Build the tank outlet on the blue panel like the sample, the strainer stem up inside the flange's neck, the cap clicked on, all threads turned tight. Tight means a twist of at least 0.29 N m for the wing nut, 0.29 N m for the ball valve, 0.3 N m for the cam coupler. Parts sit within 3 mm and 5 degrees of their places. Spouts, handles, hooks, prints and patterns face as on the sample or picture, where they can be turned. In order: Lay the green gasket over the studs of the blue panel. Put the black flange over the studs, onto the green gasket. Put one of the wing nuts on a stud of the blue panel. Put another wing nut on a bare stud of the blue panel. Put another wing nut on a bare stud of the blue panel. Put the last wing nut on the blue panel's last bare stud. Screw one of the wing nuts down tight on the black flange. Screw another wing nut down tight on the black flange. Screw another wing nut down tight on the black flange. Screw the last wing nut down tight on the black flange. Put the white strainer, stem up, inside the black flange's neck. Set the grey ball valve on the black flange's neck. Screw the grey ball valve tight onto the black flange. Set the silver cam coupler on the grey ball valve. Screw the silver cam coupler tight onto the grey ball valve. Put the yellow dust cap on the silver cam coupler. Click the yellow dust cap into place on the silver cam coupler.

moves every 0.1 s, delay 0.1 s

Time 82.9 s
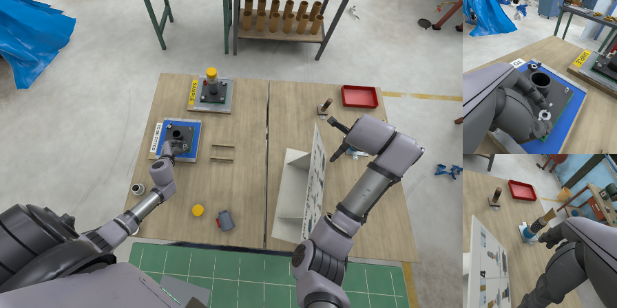C569 R590652314496599488580511559096t515488623i526605624m505606625r484606622l460602603e547632234 L443715345554571545572488432007t515471624i521444625m505456566r488458558l473461553e405648239

L503504503501500509500
L502507502501499509500
L502510501500500506500
L501511500500500503500
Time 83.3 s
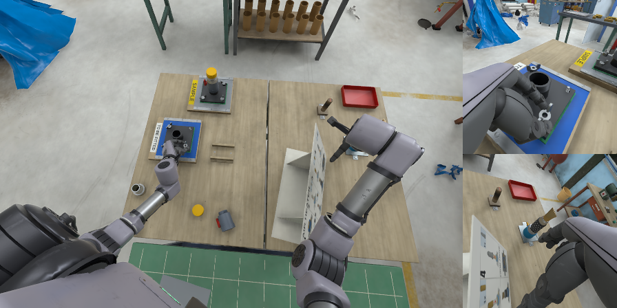C569 R590652314496599488580511559096t515488623i526605624m505606625r484606622l460602603e547632234 L444718346545577546574498432007t515471624i521444625m505456566r488458559l473461554e409649240

L499507500
hold
Lt501493499
Lt501491498i500506498
Lt501493499i500505499
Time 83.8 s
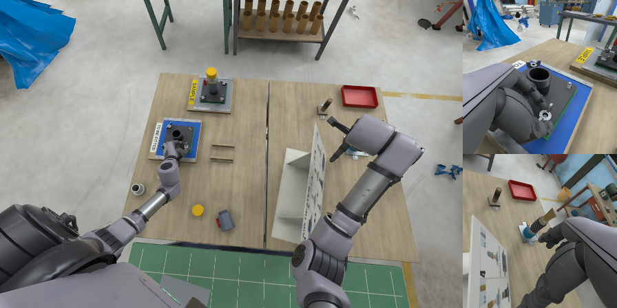C569 R590652314496599488580511559096t515488623i526605624m505606625r484606622l460602603e547632234 L444720346544577546573499432007t516472625i521444625m505456566r488458559l473461554e410649241

Lt500498500i500502500
L500500501t500501500i500499500
hold
Lt500501500i500498500
hold
Lt500503500i500497500
Lt500507499i501491500m500500502r500501502l500501502
Lt500508499i501489500m500501505r500501504l500501504
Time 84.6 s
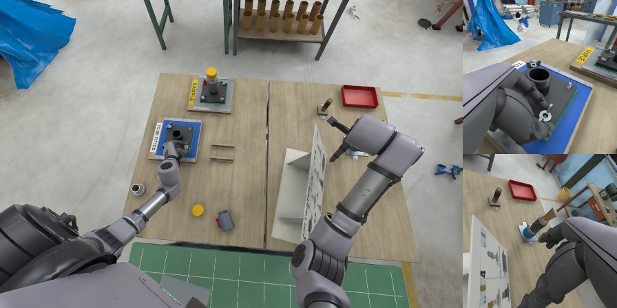C569 R590652314496599488580511559096t515488623i526605624m505606625r484606622l460602603e547632234 L444720346544577546573499432012t516475625i521441625m505456566r488458559l473461554e410649241

L500500500t500504499i501491500m500500506r500501505l500501504
Lt499500500m500500505r500501504l500500503
Lt499497500i500498500m500500503r500501503l500500502
Lt500496500m500500502
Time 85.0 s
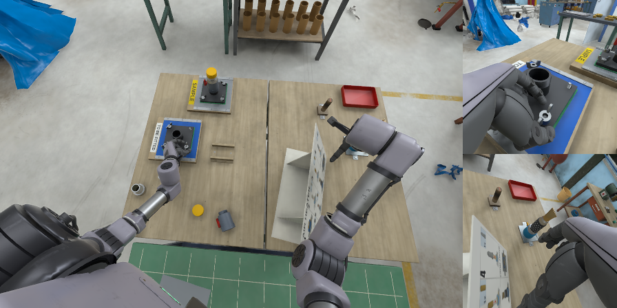C569 R590652314496599488580511559096t515488623i526605624m505606625r484606622l460602603e547632234 L444720346544577546573499432022t515480624i522431625m505457573r489460565l473462558e410650241

Lt500497500l500500501
L500499500r500500501
L499496499
L498491498
L497484497
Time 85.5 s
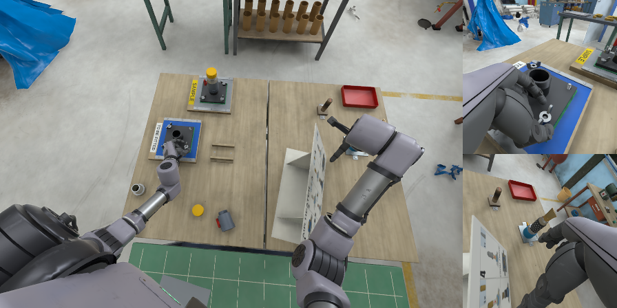C569 R590652314496599488580511559096t515488623i526605624m505606625r484606622l460602603e547632234 L444719346544577546573499432019t515477624i523430625m505456574r489460566l473462559e410649241

L496479496
L497481497
L498487497
hold
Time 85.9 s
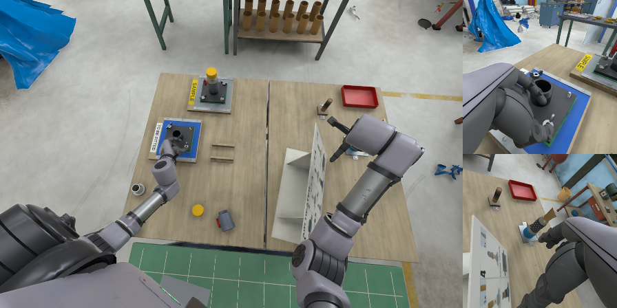C569 R590652314496599488580511559096t515488623i526605624m505606625r484606622l460602603e547632234 L442711345544577546573499432019t515477624i523430625m505456574r489460566l473462559e406648237

L500498499
L500500500
hold
L500500500t500503500i500497500
L499498497499504501500t500507500i501493500
L497496493497508503500t500510500i501491500
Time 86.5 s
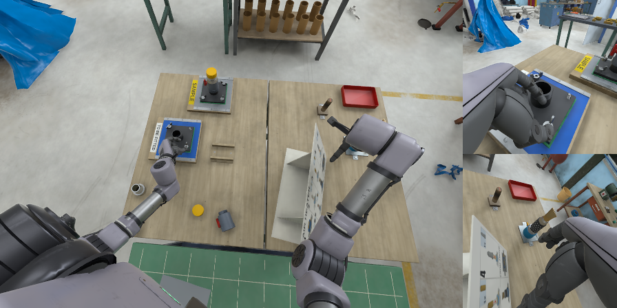C569 R590652314496599488580511559096t515488623i526605624m505606625r484606622l460602603e547632234 L442710345544577546573499432021t515478624i523429625m505456574r489460566l473462559e406648237

L496494490496513504500t500511500i501489500
L495494489495516505500
L495495489495517505500
L494497490494518506500
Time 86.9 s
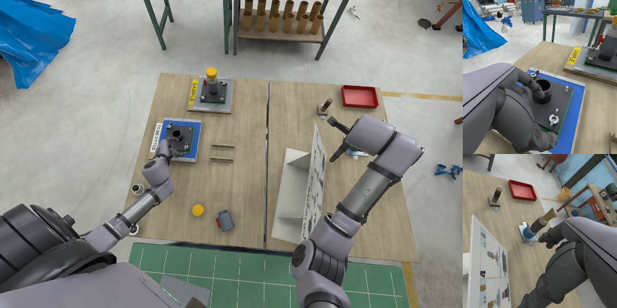C569 R590652314496599488580511559096t515488623i526605624m505606625r484606622l460602603e547632234 L440708340547582532559498419038t515490624i524417625m505456574r489460566l473462559e399645235

L494499492495518505500
L493500493495518505500
L492502493495518505500
L493502493494519505500
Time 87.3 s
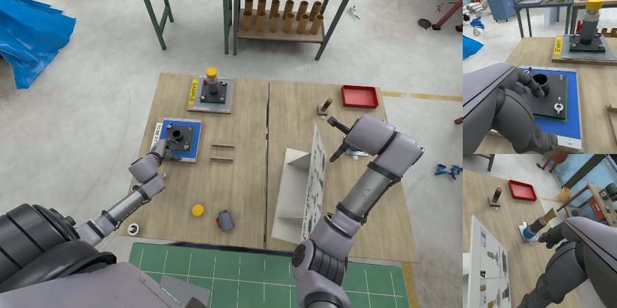C569 R590652314496599488580511559096t515488623i526605624m505606625r484606622l460602603e547632234 L438708336546587514537495407039t515491624i524416625m505456574r489460566l473462559e390640236

L493503494495518504500
L493503494495518504500
L493504493495518504500
L493504493496519503500
